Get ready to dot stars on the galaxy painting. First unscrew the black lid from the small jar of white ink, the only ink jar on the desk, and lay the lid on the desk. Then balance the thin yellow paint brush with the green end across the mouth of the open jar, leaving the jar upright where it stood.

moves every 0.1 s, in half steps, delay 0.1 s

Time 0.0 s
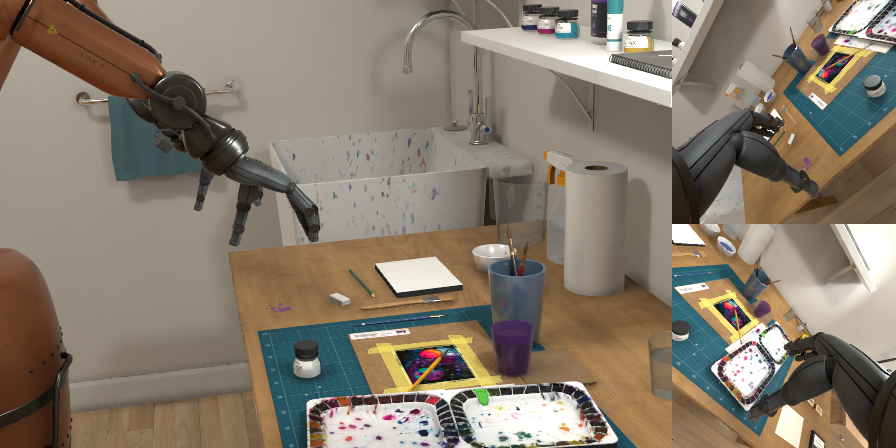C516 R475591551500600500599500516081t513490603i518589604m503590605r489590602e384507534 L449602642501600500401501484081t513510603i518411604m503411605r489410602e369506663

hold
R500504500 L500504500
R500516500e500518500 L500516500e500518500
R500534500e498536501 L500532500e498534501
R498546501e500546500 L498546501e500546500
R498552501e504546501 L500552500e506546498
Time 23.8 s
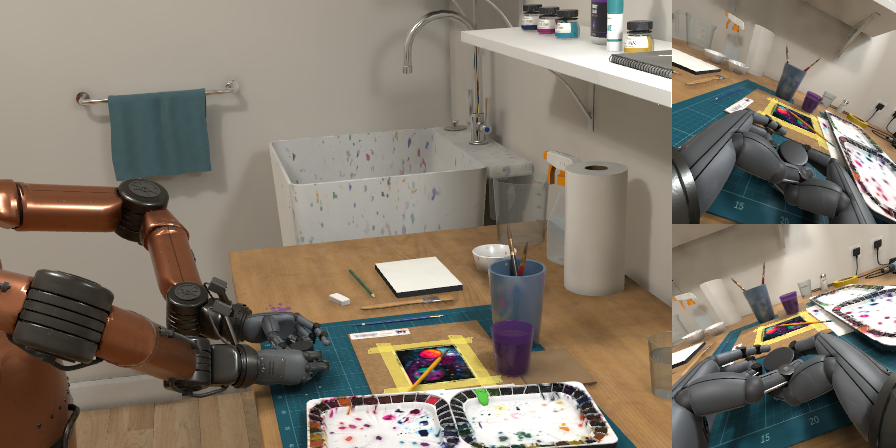C516 R479658600536537586592500462023t513519604i520551604m507558604r491537547e416599511 L481650599557529423420500440039t515497605i513427605m505463562r492466555e402614682

L501502502500538500500t494505498
L501504502500538500500
L501504502502538499500t494505499
L501504504502538499500t494505499
L501502504501538502500t493505499
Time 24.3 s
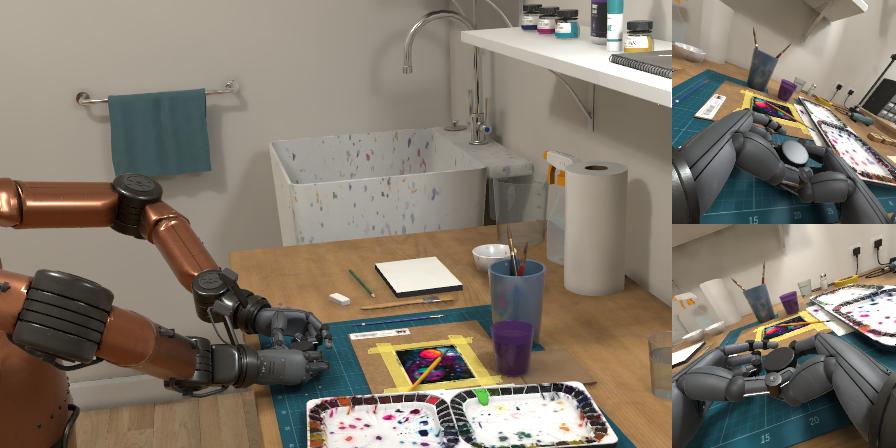C516 R479658600535538586592500462023t513519604i520551604m507558604r491537547e416599511 L481650598529529409405500470038t514496604i513427605m505463562r492466555e398613688

L501502504501538502500t493505499
L503502501502538499500t493504499
L503504503502538499500
L503504503502538499500t494503498
L503504503500536500500t494503498
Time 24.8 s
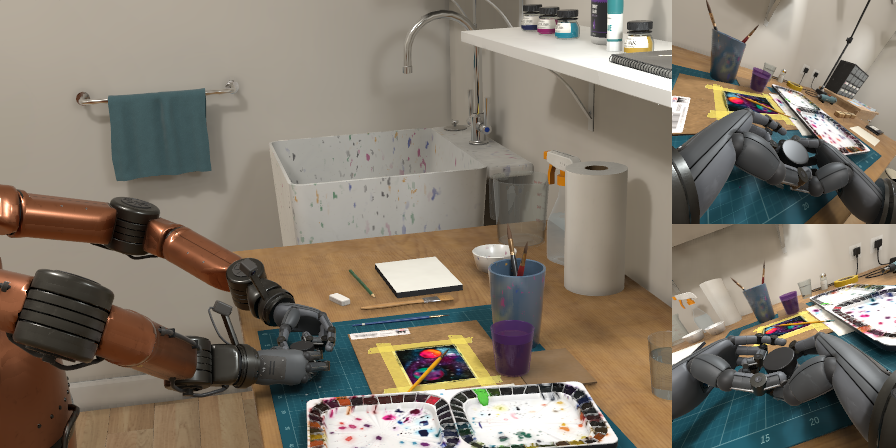C516 R480658600535538586592500462023t513519604i520551604m507558604r491537547e416599512 L481650599497529404400499503038t513495604i513427605m505463562r492466555e396623688

L503504503499534498500t494502498
L503502501499528498500t494501499
R502504499 L501502497500520500500
L500500492t499498500
L497500490
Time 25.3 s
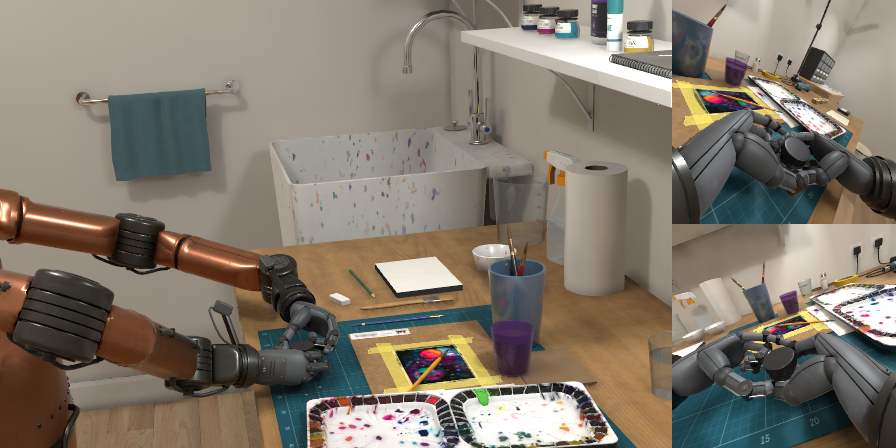C516 R480658600535538586593500462023t513519604i520551604m507558604r491537546e416599511 L481651599474529408404499527040t508498602i513427605m505463562r492466555e399628679

Lt501497500
Lt502497501
Lt503497501
hold
Rt495531488i499493498m498486494r500499501 Lt503498501i500507500
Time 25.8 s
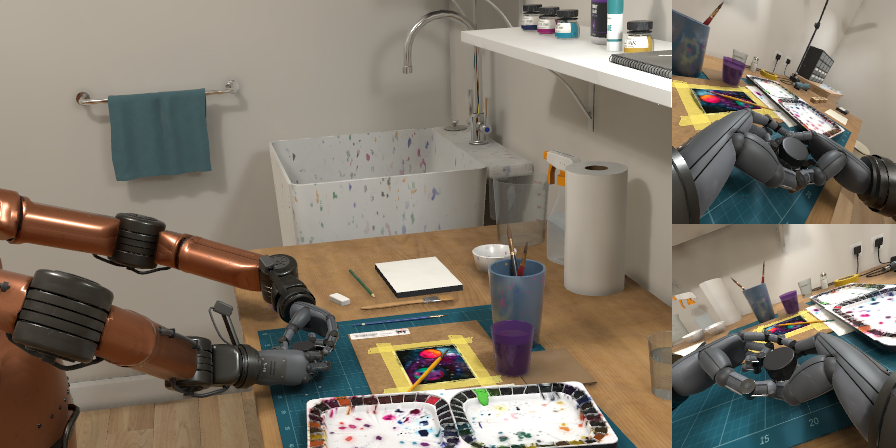C516 R480658600535537586593500462023t514519604i520551604m507558604r491537546e415599511 L480651598474529408404499527039t510497603i513427605m505463562r492466555e399628679

Rt500544476i498485494m498479489 Lt502499501
Rt500546473i497484493m498477487 Lt502493501
Ri497486494 Lt501490501i500506500m500500499r500500499
Ri497488495m495478488 Li500507500m500501500
Ri498487494m499476486 L499502496t500492500i500508500m500500499
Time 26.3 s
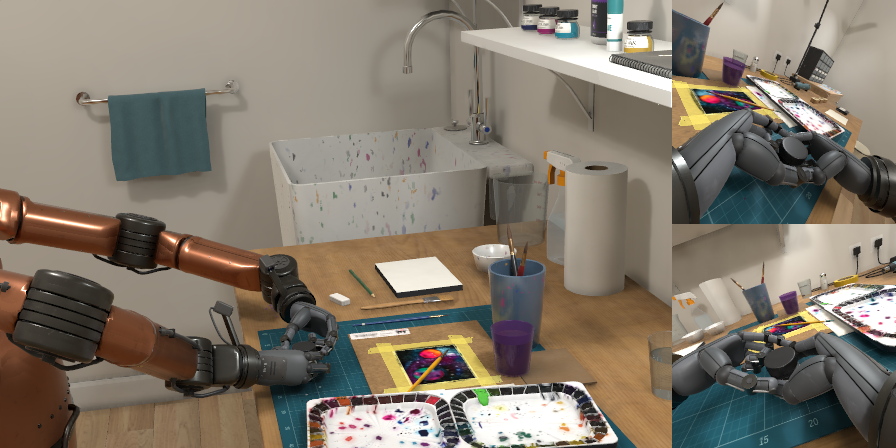C516 R480658600535538586593500462019t515521604i519549604m504558604r491537546e415599511 L481651598474529408404500527036t512495604i513430605m505463561r492466555e399628679

Lr500500499
Rm496478487 L499502496m500500499
Lt500493500m500500501r500500501
Lt500492500i500508499m500500501r500500501
Ri497488495m495478488r500499500 Li500506500
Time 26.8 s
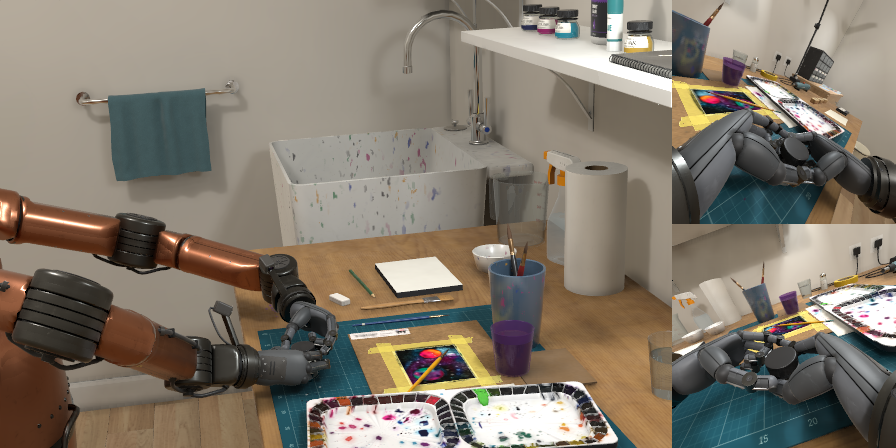C516 R480658600535538586592500462019t515522604i520549604m509557604r491537547e415599511 L481650598474529408404500527035t513495604i513432605m505463561r492466554e400628679

Lt500491500i500508499
Lm500500499r500500499
Li501508499
Lm500500498
Lr500500499
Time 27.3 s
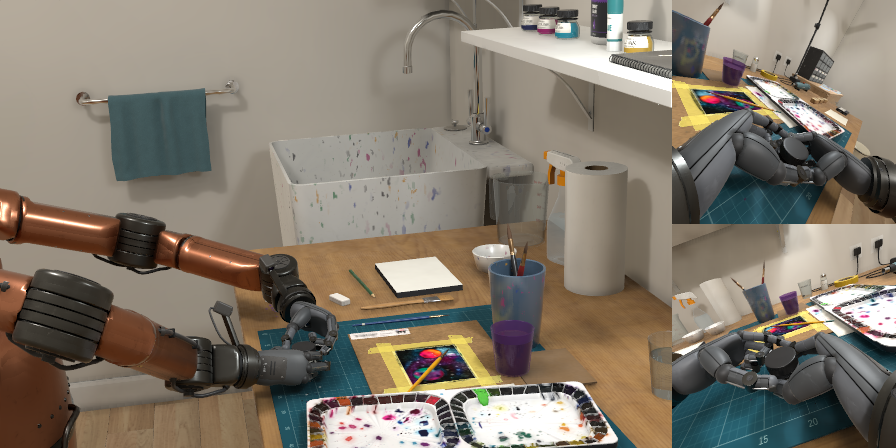C516 R480658600535538586593500462019t515522604i520549604m507558604r491537547e415599511 L481650598474529408404500527034t513494604i513432605m505463561r492466554e400628679

hold
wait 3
Rt497544473m497477487
L498502492
L496502489
L496502487
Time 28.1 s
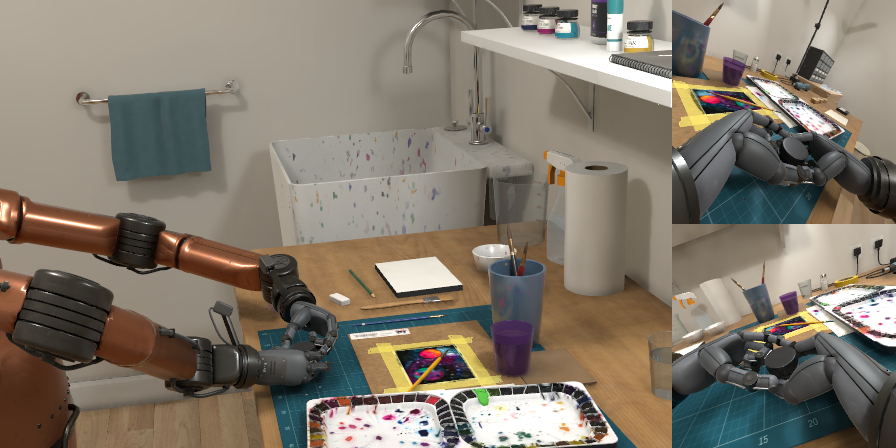C516 R480658600535538586593500462019t515522604i519549604m506558604r491537547e415599511 L481650598474529408404499527034t513494605i513433605m505463560r492466553e400628678

L495504485
L492504481
L492504481
L493504483
L493504483499496498500t499494500i500500501m500500503r500500502
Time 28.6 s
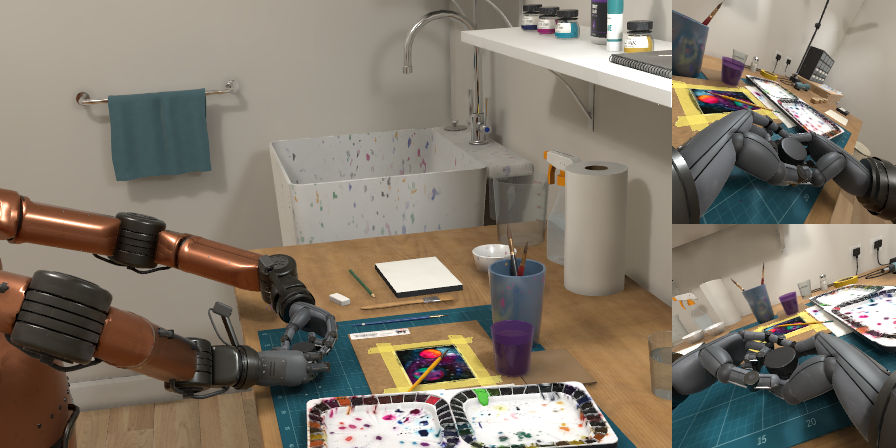C516 R480658599535537586593500462019t515522604i519549604m506558604r491537547e415600511 L481650597475529408404499526034t513494605i513432605m505463560r492466553e400627678

L493504483499488498500
L495504485502478499500
L498506486500470500500t499494500i500499500
L496506489500466500500
L497504490500464500500t498495500
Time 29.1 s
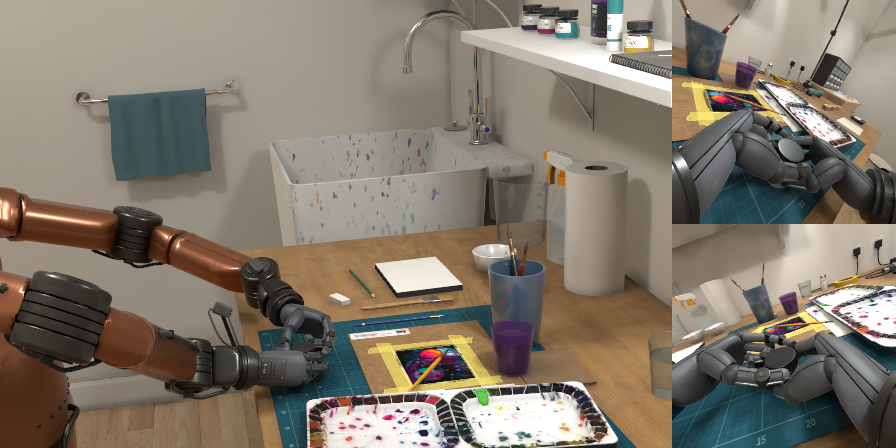C516 R480658599535537586593500462019t515521604i519549604m506558604r491537546e415600511 L481650595491529405400499509031t515490605i512431606m505463562r492466555e397626683

L496502493499464498500t498498500i500501500
L496502493499464498500t500477496i502523496m500501499r500500499
L496504493498464501500t503458485i505541485m500500498r500500497
R500504506 L498502492498464501500t505450476i507545476
L498502494501464502500t505452476i505537479m500500498
